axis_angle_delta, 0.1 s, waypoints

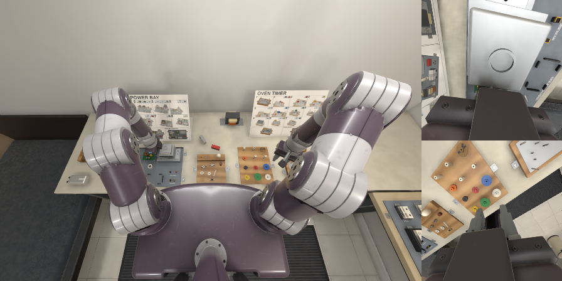R 309 -329 208, 1 0 -100, -47 -88 -1, 32. L 415 306 67, 0 0 -100, -100 0 0, 8. Base. Camera 32 0 902, 48 0 -87, -1 -100 0

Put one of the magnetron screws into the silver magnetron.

right position: 0.0 -0.1 0.0; rotation: -0.76 0.51 -0.40 0.4
left position: 0.0 0.1 0.2; rotation: -0.52 -0.79 -0.32 0.3; gripper: 0.0
base: 0.0 -0.1 0.0
